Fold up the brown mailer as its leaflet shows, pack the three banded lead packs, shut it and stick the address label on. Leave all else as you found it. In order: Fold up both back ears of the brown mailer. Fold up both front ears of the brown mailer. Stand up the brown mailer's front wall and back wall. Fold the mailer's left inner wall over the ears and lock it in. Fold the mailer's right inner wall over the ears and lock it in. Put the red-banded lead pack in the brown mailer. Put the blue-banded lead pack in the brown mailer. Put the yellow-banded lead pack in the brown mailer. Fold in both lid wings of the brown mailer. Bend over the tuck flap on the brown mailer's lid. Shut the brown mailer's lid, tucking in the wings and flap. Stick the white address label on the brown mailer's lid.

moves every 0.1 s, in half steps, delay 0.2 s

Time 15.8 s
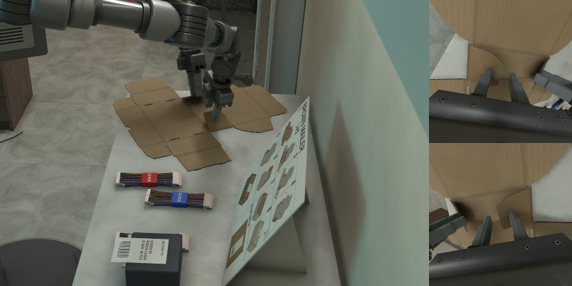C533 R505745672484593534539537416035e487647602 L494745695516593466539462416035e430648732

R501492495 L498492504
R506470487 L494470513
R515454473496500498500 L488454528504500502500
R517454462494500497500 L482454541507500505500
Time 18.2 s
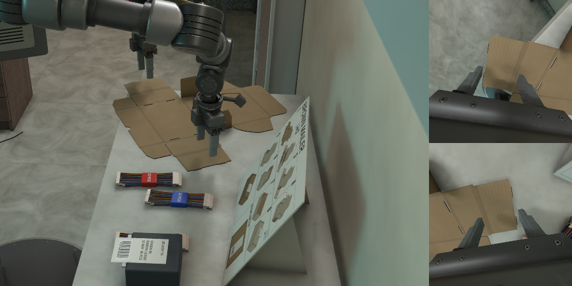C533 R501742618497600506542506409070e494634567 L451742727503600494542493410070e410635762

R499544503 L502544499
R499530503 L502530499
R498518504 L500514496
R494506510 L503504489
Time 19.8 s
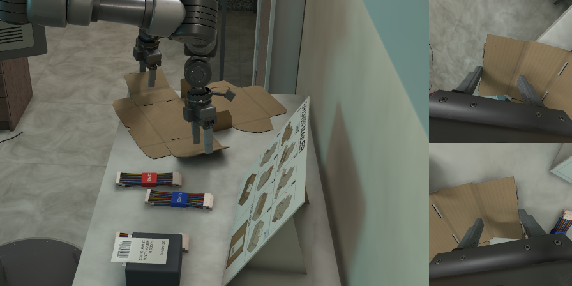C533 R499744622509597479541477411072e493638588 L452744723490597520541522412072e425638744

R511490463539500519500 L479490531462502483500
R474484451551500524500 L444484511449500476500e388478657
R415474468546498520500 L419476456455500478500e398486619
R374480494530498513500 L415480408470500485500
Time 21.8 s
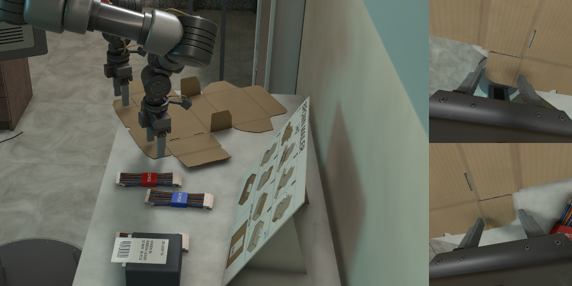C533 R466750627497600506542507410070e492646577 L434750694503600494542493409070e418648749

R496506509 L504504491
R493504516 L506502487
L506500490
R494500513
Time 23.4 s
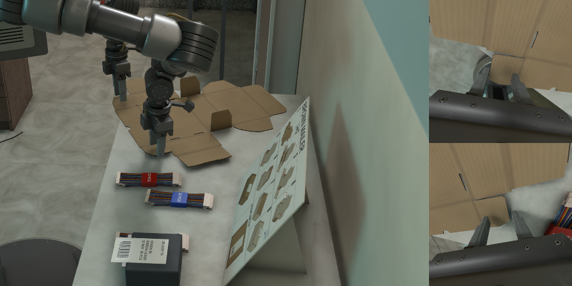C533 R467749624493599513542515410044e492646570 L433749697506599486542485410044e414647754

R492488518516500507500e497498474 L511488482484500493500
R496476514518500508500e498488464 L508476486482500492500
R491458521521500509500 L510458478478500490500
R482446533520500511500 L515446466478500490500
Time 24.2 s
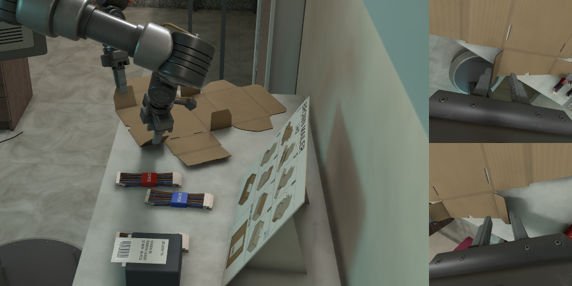C533 R463740631483591537538541417036e490646553 L436740690517591463539459417036e400648767

R475508553495500499500 L525508447506500503500
R475520549494500497500 L522520450506500503500
R478530543494500497500 L521530456505500501500
R483534538 L516534463
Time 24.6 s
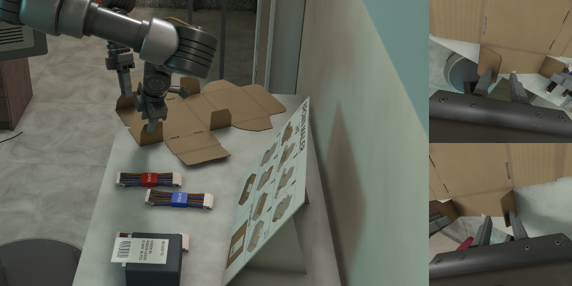C533 R459739642483592536539539417035e491646564 L442739679516592464539461417035e409648759

R488536528e491524537 L512536472
R490538519e491526524 L509536479
R494530510e494518513 L506530490
R498520504 L502520496
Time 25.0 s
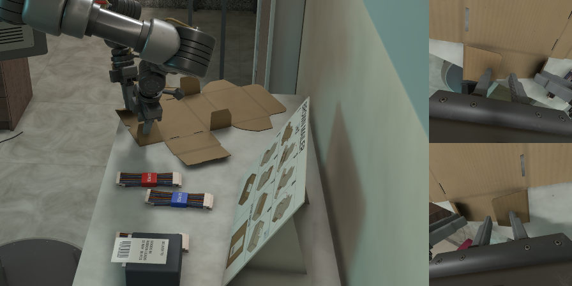C533 R456746649484593534539537416035e490651575 L445745673516593466539463416035e415653750

R501492495 L498492504
R506468487 L495470512e502472515
R513454474497500499500 L488456528504500502500
R517456462494500497500 L482456541507500505500
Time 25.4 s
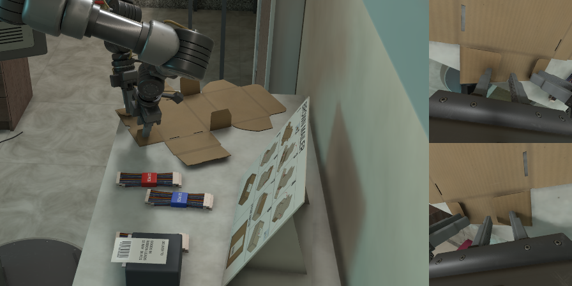C533 R455747649484593534539537416035e489653576 L445747672516593466539463416035e416655748

R521468453487500494500 L477468548513500506500
R524480449483500491500 L476480551516500507500
R522488455482500492500 L478488545517500509500
R523488468482500492465 L484488532518498511535
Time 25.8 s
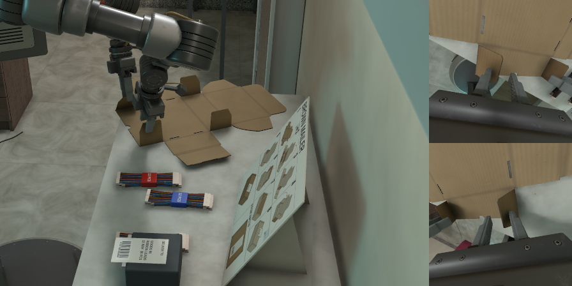C533 R459740641487595528540531414035e492646572 L441739680513595472540469414035e416647753

R546478504484502493500 L500470507517490509500
R573468534486506496500e508450553 L514454488514478508500
R572474541489522504500 L518460476508462507500
R555486535487542510500 L512480472504448507500
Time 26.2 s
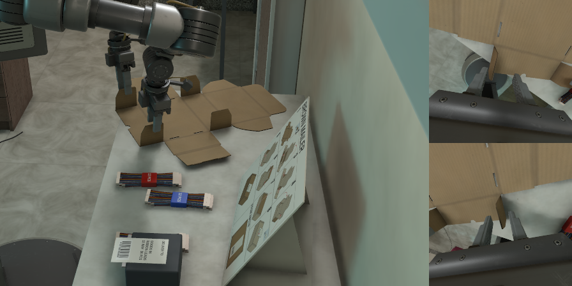C533 R466736638492598518540519411026e493640575 L439735685509598483545481413058e419641751

R540498530486552512500 L508494470503440505500
R537498532486554512500 L508498465503438505500e531504450
R539502531486556512500 L510500464505438504500e533504444
R537502532486556512500 L510504464503438505500e528510445
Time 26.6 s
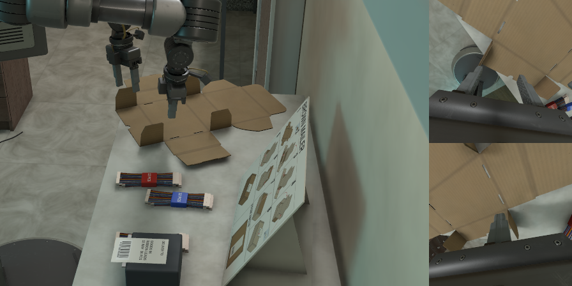C533 R477733645489599511513513402000e494635583 L442731679510599489573486434070e426638743

R535506533487554514500 L512508461503438505500e527514443
R530508536487554514500 L513512458502440503500e525516439
R522516538487554510500 L519518452502440503500e525518430
R518520543488554507500 L522526446502438503500e527510422
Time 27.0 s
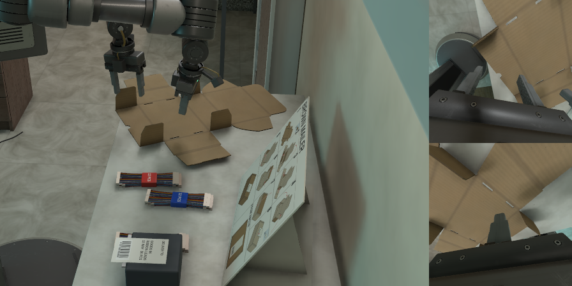C533 R484734651483598508475503403000e492637591 L444732672509599496595490470070e432639732

R513526546489556504500 L524532442500438504500e523514420
R510530545489556504500 L526534441501440502500e516522424
R506532547488556503500 L526534441501440502500e508534426
R505532548488556503500 L525532444501442502500e504534431
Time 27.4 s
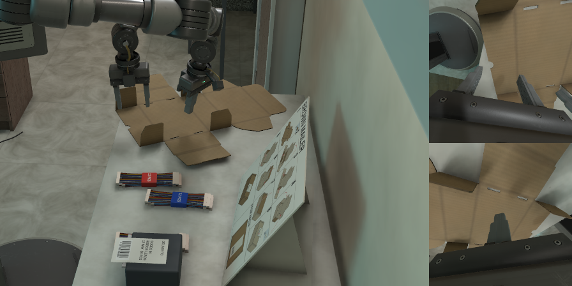C533 R488739660480598506441493420000e489642601 L448737661507600500599493511070e437642717

R503530549489556502500 L517520465500462500500
R503530545490552503500 L505510485500484500500
R501520530495534503500
R501508513
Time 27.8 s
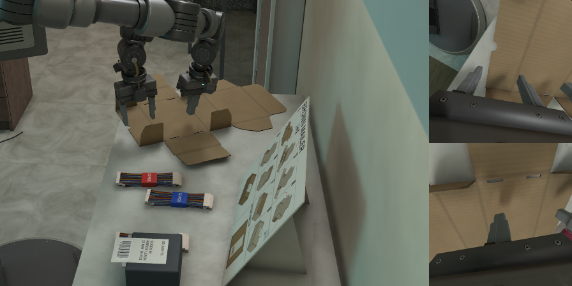C533 R489745669480598506415486449000e482648614 L452743652506600503591493542070e438648704

hold
R501500497499500498500
hold
hold
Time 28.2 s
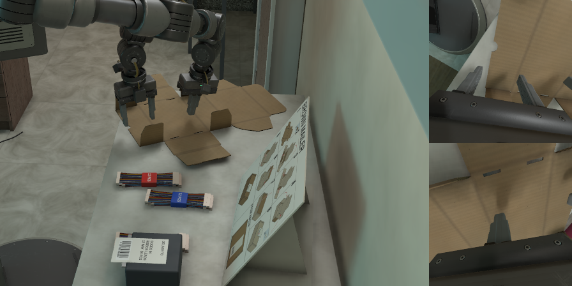C533 R489747672480598507410484458000e478651619 L452743652506600503591494542070e437649704

Le505484497
Le513462486
R500498500 Le518440476
Le519430468
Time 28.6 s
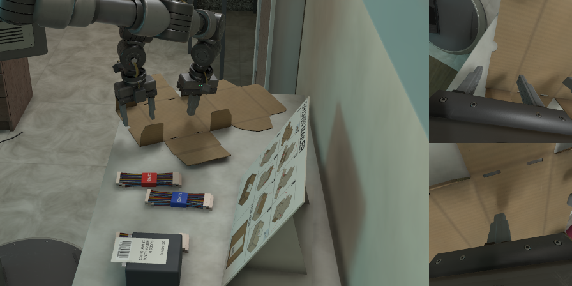C533 R489747672480598506410485459000e478651619 L452743652506600503591494542070e438648704

L500498500e516432463
Le512434454
R499504503 L499504503e508450461
R499518510 L501522509e501494486
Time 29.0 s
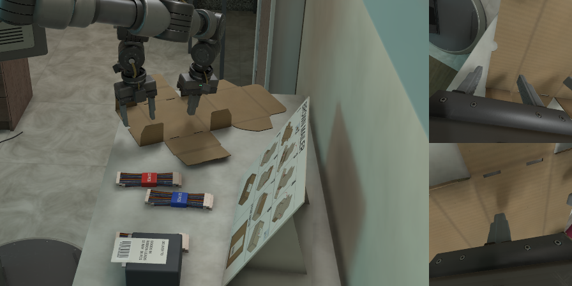C533 R489746672480598506410485458000e478651619 L452743652506600503591493542070e441636698

R499530514 L499540514e497526506
R499528514 L502546515
R500520507 L503540510
R500514500 L502526503
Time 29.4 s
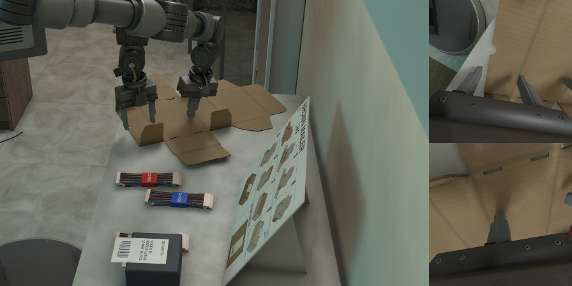C533 R489750673480598506410484458000e475653623 L452748654506600503591494542070e442632693

R500512496 L504514500
R500516496 L515504505
R501520497 L524504509
L524502509
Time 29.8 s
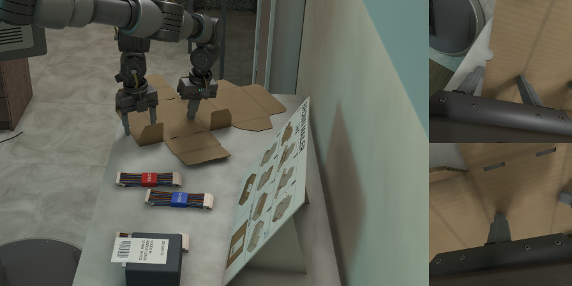C533 R489752674481598507410485458000e472654626 L453752655506600503591494542071e441637694

L518498508
L516490507498500501500
L516480507497500506500
L517470509494500510500
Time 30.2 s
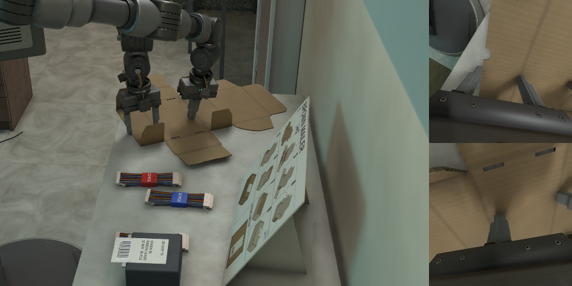C533 R489752675481598506410485458000e471654627 L455752655504600502591495542072e441637694

L520464511494498513500
L526462513493498516500
L519470510498500508476
L486492496509500483500e499504503
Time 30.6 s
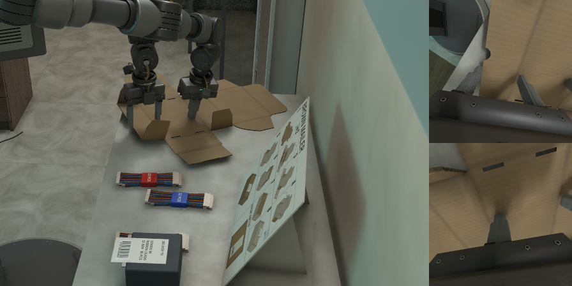C533 R490752675481598506410486458000e471654627 L456746656495600498591505542072e441634697

L458516483519500461500e494542490
L455536478522500450500e488578475
L485538490521500453500e484582465
L514524504514500469500e486562483
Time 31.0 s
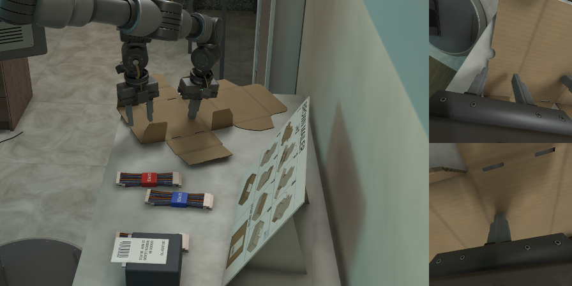C533 R490752675481598506410485458000e471654627 L452746654508600504590491542048e441635698

L527504510510500481500e489538502
L525484511507500484500e496516505
L519470510507500484500
L529454514507500484500
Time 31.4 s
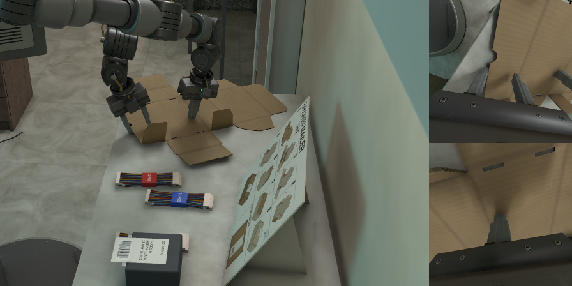C533 R490752675481598506410485458000e471654627 L453750654528595513586469540049e439648695

L538448517502500487491
L544456523489504493500
L545468525477508500483
L542486524468510509500
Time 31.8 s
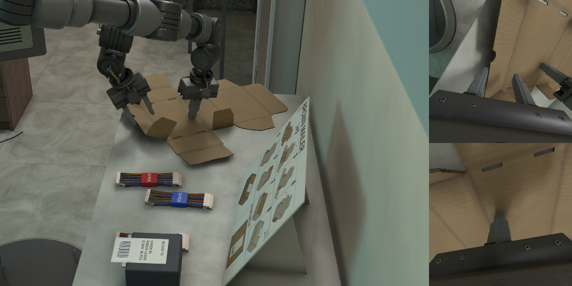C533 R490752675482598507410486458000e471654627 L456741656536592514584461539049e439645695

L539496519464508518491
L532504516468504525500
L524506509475502528490
L511506503483502526500e493500520
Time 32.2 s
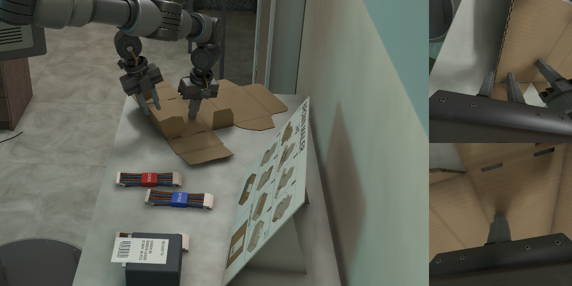C533 R490752675482598506410486458000e472654627 L463738659528596493588477541024e438641715

L504506500487502521485e498496508
L498504497493502516500
L496504498494500510500
hold
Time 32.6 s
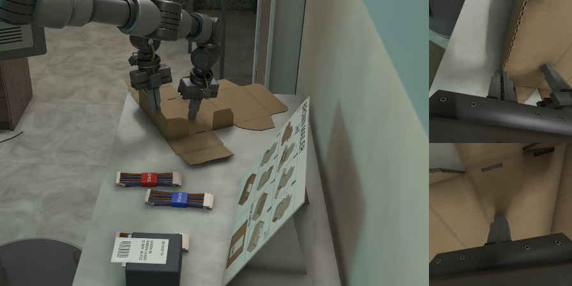C533 R490752675482598506410486458000e471654627 L464739660512598483591496542003e436641721

R493514495 L499506498
R495496496 L499510498
R499482494499500505540 L499514498
R506482490493500508540e481490532 L499516498
